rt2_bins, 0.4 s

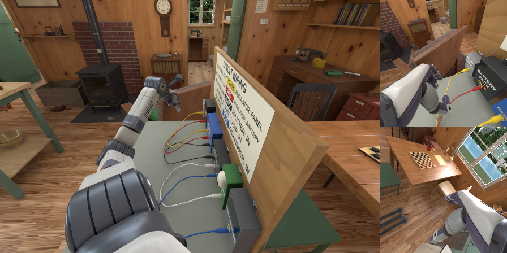R 429 -489 497, 0 0 -100, 100 0 0, 96, tips 15 -12 123, 21 106 124, 4 106 125, -13 107 122, -28 104 102. L 453 743 174, 41 -21 -89, -45 -89 0, 28, tips 16 -17 107, 16 -77 107, 6 -43 74, -10 -41 66, -22 -39 59. Base. Head 58 35. Camera 97 75 579, 43 69 -57, 85 -53 0

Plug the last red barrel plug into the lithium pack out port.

1 128 128 128 128 128 128 0 128 128 128 128 128 128 128 128 128 128 128 128 128 128 128 128 128 128 128 128 128 179 128 128 128 128 128 128 128 128 128 128 128 128 128 128 128 128 128 128 128 128
